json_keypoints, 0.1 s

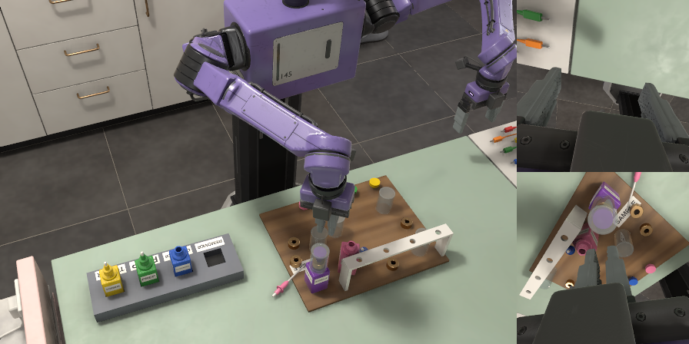R 619 -208 1050, 0 9 -100, -70 -71 -7, 12. L 432 339 981, 0 0 -100, 0 -100 0, 94. Base. Camera 1214 -629 1971, -62 28 -73, 41 91 0
{"right": {"points": [618.5, -218.7, 1169.8, 630.2, -196.4, 1051.3, 607.6, -219.3, 1049.2]}, "left": {"points": [432.3, 338.4, 1101.3, 432.2, 281.6, 981.2, 432.2, 395.6, 981.4]}, "base": [0.0, 0.0, 0.000]}

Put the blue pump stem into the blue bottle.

{"right": {"points": [644.9, -147.3, 1142.1, 655.3, -141.6, 1021.6, 626.2, -155.4, 1022.7]}, "left": {"points": [432.4, 338.6, 1101.3, 432.3, 281.7, 981.3, 432.3, 395.7, 981.4]}}
